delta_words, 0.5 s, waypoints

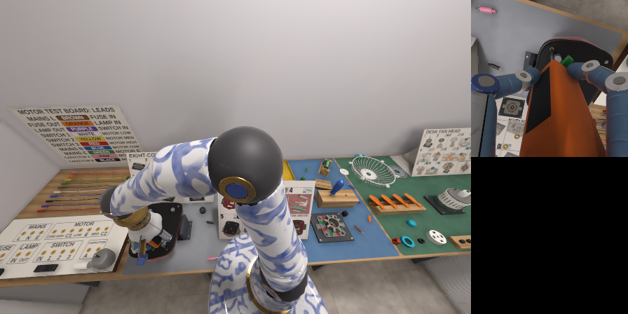R -266 576 182, -3 100 1, -98 -3 20, 37, tips 0 -20 145, 27 15 145, -26 12 145. Base. Head -15 45. Camera 1612, 0 71 71, 100 0 0

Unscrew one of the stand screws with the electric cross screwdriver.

R up 1 tipaway 0 close 15t500515493i476487490m522490490 B500500500 E501500
